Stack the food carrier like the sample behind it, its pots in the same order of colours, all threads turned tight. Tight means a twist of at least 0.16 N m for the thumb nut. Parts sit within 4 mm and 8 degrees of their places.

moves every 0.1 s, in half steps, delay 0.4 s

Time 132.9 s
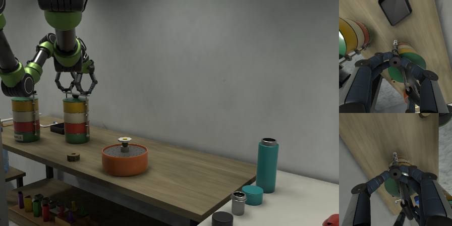C512 R400563668499600499418499443018t500480644i512516646m488514645e407518573 L370563690500600500598500519018t500519645i512485646m488483647e344549610

Rt500507498i500491497m500494498
hold
Rt500506498i500492498 Lt500492497i500505498m500507498
R503498497501500502500t500502499i500497499m500498499 L500498496500502500500t500497499i500502499m500502499
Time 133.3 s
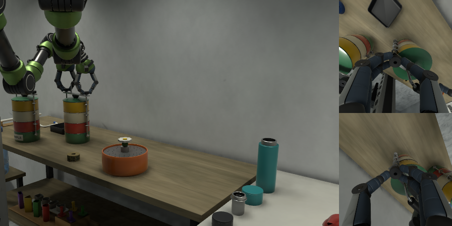C512 R400563668501600500407500462018t500481645i512517646m488514646e405511577 L370563690500600500600500497017t500519645i512486646m488483647e343546613

R504498494501496502500t500499500i500501500m500501500 L502498495501498502500t500501500i500499500m500499500
R504498494501462502500t500498500i500502500m500503500 L502498495501464502500t500502500i500498500m500498500
R502498495500420500500t500498500i500502500 L500498496501422502500t500503500i500496500m500496500
R502500495500388500500 L500498496500388500500i500497500
R503498497500374500500 L501496497500374500500t500501500m500498500
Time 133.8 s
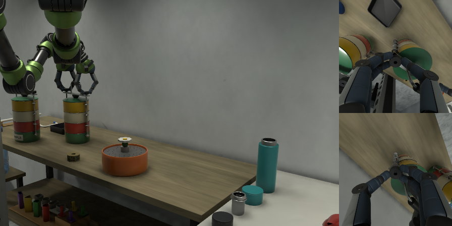C512 R400563668500600500407500463018t500480645i512517647m488514645e405511577 L370563690501600500600499497018t500520645i512486646m488483647e343546614

R501498497503368501500t500501500 L501498497502372499500t500499500i500497500m500499500
R500496500503374501500t500502501i500495500m500502501 L500498500502378499500t500496500i500504500m500505500
R500496500504408500500t500498501 L500498500502410499500t500496500
R498496501503446501500i500495500 L500496500502448499500t500496500m500505500
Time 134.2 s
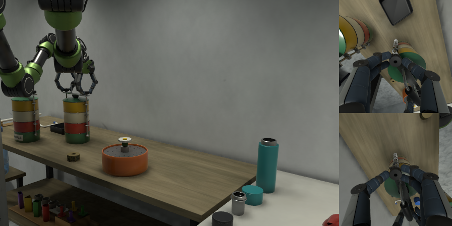C512 R400563668500600499430499428023t500478645i512519647m488517646e407519573 L370563690499600499592501539025t500523645i512482646m488480647e344549609

R499498498503476501500t500503499i500498499m500498500 L501498497503476501500t500495500i500499500m500505500
R499498498501496502500t500508497i500496498m500494498 L500498496503496501500t500497499i500503499m500503499
R500498496500536500500t500512496i500493497m500491497 L500498496501536502500t500494498i500506498m500506498
R500498496500580500500t500508498i500494498m500493498 L500498496500580500500t500494497i500507497m500506497
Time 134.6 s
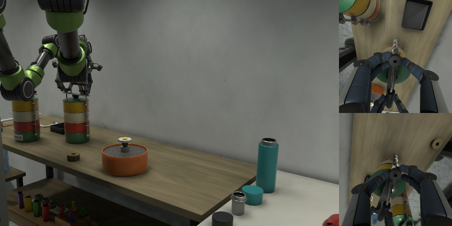C512 R401563668500600500487500401022t500478646i512516647m488519646e412527568 L370563690500600499552501586020t500520645i512483647m488483647e346552603

R500496496500612500500t500505499i500496499m500495499 L500498496500612500500t500492497i500508498m500506498
R501496497502628499500t500506499 L500498496499626498500i500507498
R501496497501630497500t500506498 L500496496499630498500
R503496497501626497500t500505499 L502496495499626498500t500494498i500505499m500504499
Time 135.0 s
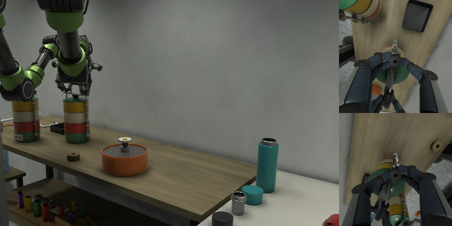C512 R400563668500600499484499401017t500481644i512514646m488517646e413528567 L370563690500600500555500583018t500519645i512484647m488484647e346552602

R503496497501592497500t500501499i500499499m500498499 L502496495501594497500t500498499i500502499m500501499
R503496497502548499500t500499500i500501500m500501500 L503496497501548497500t500501500i500499500m500499500
R503496497502482499500t500497500i500502500m500502500 L501498497500482500500t500502500i500498500m500498500
R500498496500428500500t500497500i500502500m500502500 L501498497500426500500t500504500i500497500m500497500
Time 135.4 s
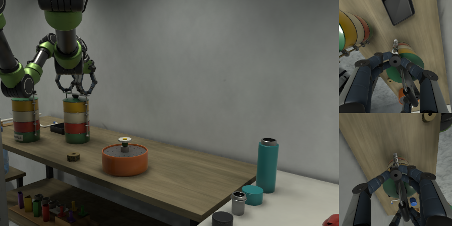C512 R400563668499600499424499435017t500481645i512514646m488517646e408521572 L370563690499600500596501528017t500519645i512485646m488485646e344549609

R500498496500390500500 L501498497500390500500t500503500
R500498496500376500500t500501500 L501496497500376500500
R501498497502370499500t500501500i500504500m500501500 L499496498502372499500t500499500
R499498498503376501500t500498501i500496500m500496500 L499498498502376499500t500496500i500504500m500504500
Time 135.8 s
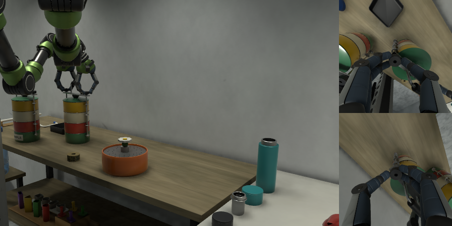C512 R401563668500600500412500453021t500479645i512516646m488519647e406513576 L370563690500600500600500507021t500520645i512483647m488482647e343547613

R500498500503410501500m500495500 L500498500503410501500i500505500m500505500
R500496500503448501500i500496500 L500498500503448501500t500496500i500505500m500505500
R501498497502476499500t500501500i500501500m500498500 L501498497502476499500t500499500i500502500m500501500
R501498497500496500500t500504499i500498499m500499499 L501498497500496500500t500495498i500505498m500504498
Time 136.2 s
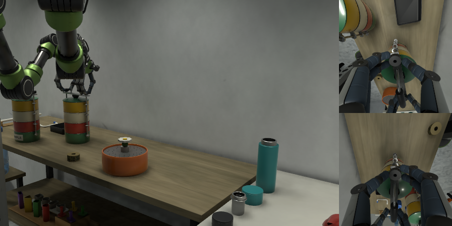C512 R401563668500600499462499407024t500478645i512518646m488520646e410524570 L370563690500600499572501569024t500522645i512481647m488481647e344551606

R501498497500536500500t500508498i500495498m500496498 L500498496500536500500t500492497i500507497m500506497
R503498497500580500500t500511496i500491497m500493497 L501498497500580500500t500493498m500505498
R503498497500612500500t500509497 L501498497500612500500t500493498m500505499
R502498495502626499500t500509497m500491497 L500496496500626500500i500507498m500505499
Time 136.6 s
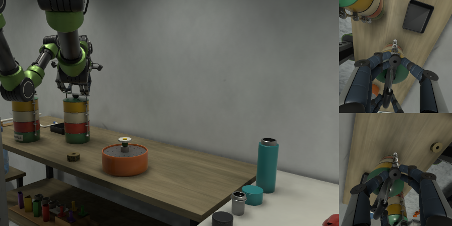C512 R400563668500600500493500400022t500477645i512516647m488516647e413528567 L370563690500600500547500588020t500520646i512483647m488483647e346552602

R500496496501630497500 L500496496502630499500
R503496497501626497500t500506498i500495498m500493498 L502496495501626497500t500494498i500506498
R503496497501594497500t500502499i500498499m500498499 L503496497501594497500t500498499i500502499m500501499
R503496497501548497500t500499500i500501500m500501500 L501496497499548498500t500501500i500499500m500499500
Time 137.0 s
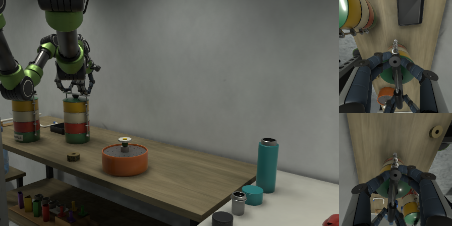C512 R400563668499600499452499412018t500480644i512514646m488516646e411525569 L370563690499600499579501561018t500519645i512484647m488484646e345551605

R503496497502482499500t500498500i500502500m500502500 L501498497500482500500t500502500i500497500m500497500
R500498496500426500500t500498500 L501498497500426500500t500503500i500497500m500496500
R500498496500390500500m500501500 L501498497500390500500m500497500
R500498496500376500500 L501496497500376500500
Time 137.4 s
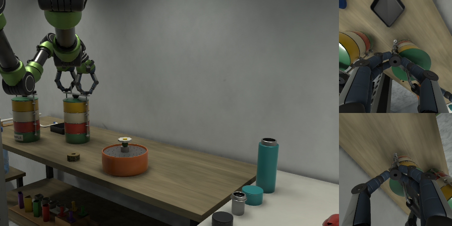C512 R400563668500600500409500458019t500480644i512514646m488517646e406514576 L370563690500600500600500501018t500519645i512483647m488484646e344547612

R501496497503372501500 L499496498500372500500t500499500i500498500m500498500
R500498500503376501500t500502501i500497500m500497500 L499498498502378499500t500497500i500505500m500504500
R502496499503408501500t500508501m500496500 L500498500502410499500t500496500m500505500
R499498498502446499500t500506501m500496500 L499498498502446499500t500496501
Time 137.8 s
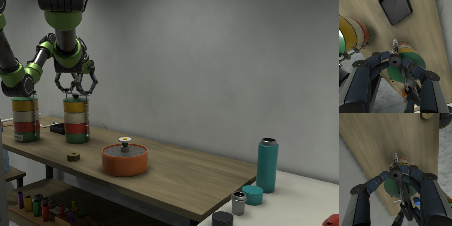C512 R401563668500600499431499427023t500478644i512517646m488518646e407519573 L370563690500600499592501539025t500522645i512480647m488481646e344549609

R501498497502476499500t500500499i500499500m500501500 L501498497502476499500t500501500i500501499m500501500
R499500496500496500500t500503498i500495499m500497499 L501498497503496501500t500497498i500504498m500504498
R500500496500536500500t500507496i500492497m500494497 L500498496501538502500t500493497i500507497m500507497
R500498496500580500500t500510496i500491496m500492497 L500498496501580502500t500490496i500509497m500509497
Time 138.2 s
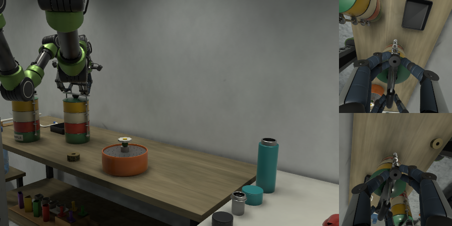C512 R401563668500600500488500401020t500479646i512516647m488517647e412527568 L370563690500600499552501585021t500520645i512482647m488482647e346552603

R500498496500612500500i500492497 L501498497500612500500
R501496497502628499500t500510497 L500496496499626498500m500507498
R501496497502632499500 L500496496499630498500
R503496497501626497500t500507498i500495499m500495499 L502496495501626497500t500493498i500506498m500505498
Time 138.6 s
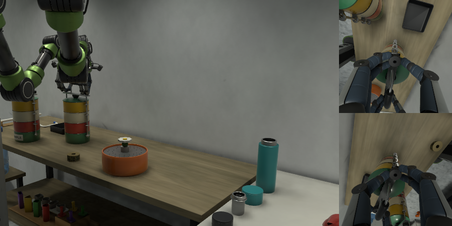C512 R401563668500600499484499401019t500480645i512515646m488516646e413528568 L370563690500600500555500583019t500519645i512483646m488483646e346552602

R503496497501594497500t500502499i500498499m500498499 L503496497501594497500t500498499i500502499m500502499
R502496495501548497500t500499500i500501500m500501500 L501496497501548497500t500501500i500499500m500499500
R502496495502482499500t500497500i500502500m500502500 L501496497500482500500t500502500i500498500m500498500
R502498495500426500500t500498500 L501496497500426500500t500502500m500498500
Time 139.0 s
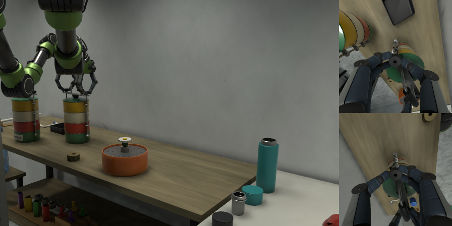C512 R400563668499600499424499435018t500480645i512514646m488516646e408521572 L370563690499600500596501528018t500519644i512484646m488484646e344549609

R500498496500390500500 L501498497500390500500
R501498497500376500500 L501498497500374500500i500499500
R501496497502372499500t500502500i500503500m500502500 L499498498500372500500t500499500
R502496499502378499500t500502501i500496500m500497500 L499498498502376499500t500498501i500504500m500504500
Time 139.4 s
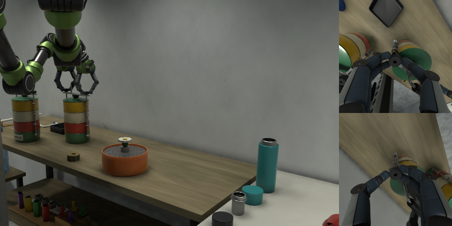C512 R400563668500600500412500453022t500478645i512516646m488518646e406513576 L370563690500600500600500506022t500521645i512482647m488482646e343547613

R502498499504410499500t500503501m500496500 L500496500502410499500t500497501i500505500
R499498498503446501500t500498500 L500496500503448501500t500497501m500504500
R499498498503476501500t500501500i500499500m500501500 L501498497503476501500t500499499i500501499m500502499
R499498498500496500500t500505498i500497498m500499499 L501498497503496501500t500495498i500504498m500505498
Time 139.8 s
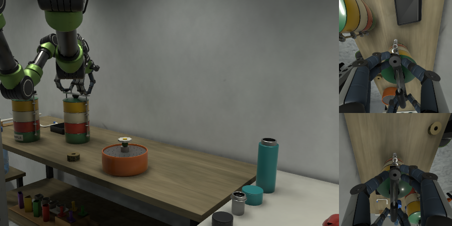C512 R400563668500600499462499408024t500478645i512518646m488519646e410524570 L370563690500600499572501569023t500521645i512481647m488481646e344551606

R501498497500536500500t500510497i500494497m500496498 L500498496500536500500t500492496i500506497m500508497
R500498496500580500500t500506498i500495498m500497499 L503498497500580500500t500491497i500507498m500509497
R502498495500612500500t500505498i500494498m500496499 L502498495500612500500t500491497i500507498m500509497
R502498495500626500500t500506498 L502496495500628500500
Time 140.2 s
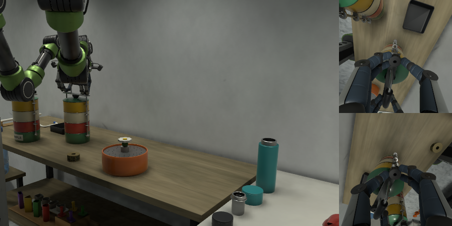C512 R400563668500600500493500400021t500478645i512516647m488516646e413528567 L370563690500600500547500589020t500520645i512484647m488482647e346552603

R502498495502630499500 L500496496499632498500
R503496497501626497500 L500496496499626498500
R503496497501592497500 L501496497501590497500
hold
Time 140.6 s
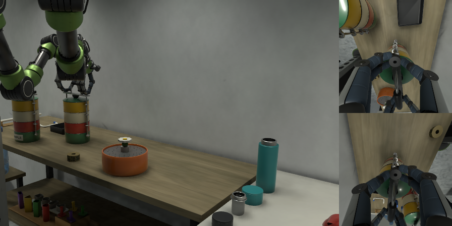C512 R400563668499600499452499412018t500480645i512515646m488515646e411526569 L370563690499600500579501561017t500518645i512485646m488483646e345551605

hold
L500496496500504500500
Ri500493498m500495498
Rt500507498i500492498m500494498
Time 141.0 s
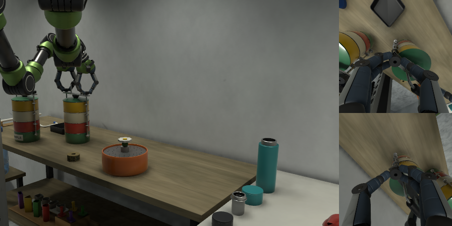C512 R401563668500600500409500458018t500481644i512515646m488516646e406514576 L370563690500600500600500501017t500518645i512485646m488483646e344547612

Rt500508497i500491497m500493497
R503498497500502500500t500504499i500496499m500497499 L500498496500502500500t500495499i500503499m500504499
R503498497500504500500t500499500i500501500m500500501 L502498495500504500500t500499500i500500501m500501500
R504498499500482500500t500498500i500502500m500502500 L502498495500482500500t500501500i500498500m500498500
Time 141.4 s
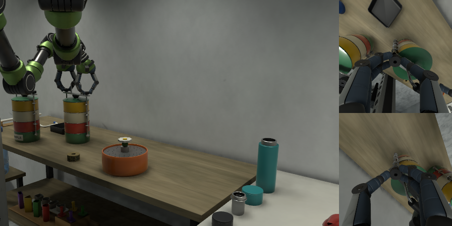C512 R401563668500600500408500462018t500481644i512515646m488515646e405512577 L371563690500600500600500497017t500519645i512485646m488483646e344546613

R502498499500442500500t500497500i500502500m500502500 L503498497500442500500t500503500i500497500m500497500
R501500497500404500500 L501498497500404500500
R501498497502380499500t500501500m500501500 L501498497500382500500t500501500
R500498496503372501500m500501500 L501498497500374500500
R501496497503370501500 L501498497502370499500
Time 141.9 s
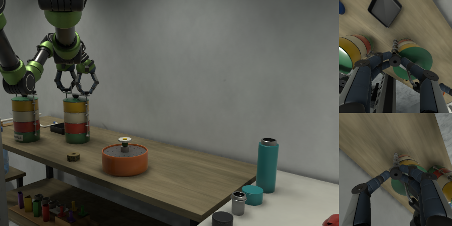C512 R401563668500600500408500461020t500480645i512517647m488517646e405512577 L370563690500600500600500498020t500519645i512484647m488482647e344546613

R499496498503392501500t500498501i500498500 L499496498503390501500t500496500m500505500
R500496500502428499500t500502500i500496499m500498500 L499496498503428501500
R500498500502464499500t500506498i500493498m500494499 L500496500503464501500t500496500m500505500
R501498497502484499500t500510497i500492497m500492498 L499498498502484499500t500499500m500501500
